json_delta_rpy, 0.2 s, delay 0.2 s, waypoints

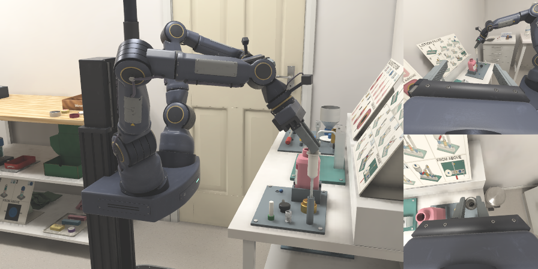R 600 -283 222, 62 -2 -78, -4 -100 0, 25. L 361 263 356, 47 -88 -7, -87 -44 -22, 110. Base. Camera 637 -1323 519, -29 92 -26, 95 30 -2

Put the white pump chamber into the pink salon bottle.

{"right": {"position": {"x": -21.9, "y": 51.2, "z": 69.4}, "rotation": {"roll": -0.2, "pitch": 0.1, "yaw": 4.8}, "grip": 0.13}, "left": {"position": {"x": 0.1, "y": 0.2, "z": -0.1}, "rotation": {"roll": 0.0, "pitch": -0.1, "yaw": 0.0}}, "base": {"forward": 0.1, "left": 0.1, "turn_left": 0.0}}
